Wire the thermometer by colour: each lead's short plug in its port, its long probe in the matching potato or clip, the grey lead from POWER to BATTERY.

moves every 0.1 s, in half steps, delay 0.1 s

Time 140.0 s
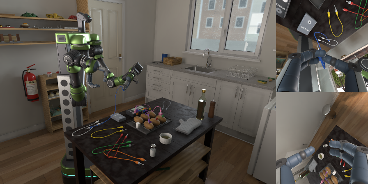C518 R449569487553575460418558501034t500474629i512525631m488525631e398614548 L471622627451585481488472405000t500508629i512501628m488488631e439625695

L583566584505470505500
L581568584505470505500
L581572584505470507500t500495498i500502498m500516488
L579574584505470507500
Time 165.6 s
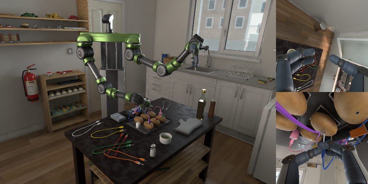C518 R520670630513577562401514503000t500493627i512498628m488513632e425624648 L582547525488578438455440433034t500526629i512475630m488475630e552573616

R498504508
R498504508
R498504508
R497504504
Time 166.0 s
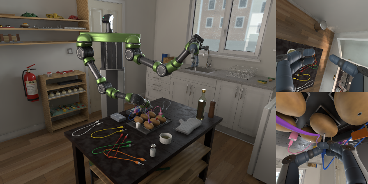C518 R520671631512577563401514503000t500493627i512498628m488513632e425624648 L581547525488578438455440433034t500526629i512475630m488475630e552573616

R498506502t500506497i500497498
R496508497
R496510497
R496508499
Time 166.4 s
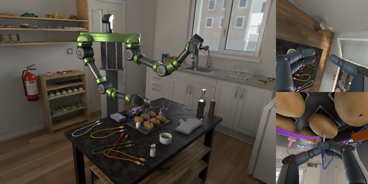C518 R520672631512577563401514503000t500493627i512498628m488513632e426624648 L581547525488578438455440433034t500526629i512475630m488475630e552573616

R496504501
hold
Rt500509495i500495497m500487492
Rt500510493i500494496m500485491
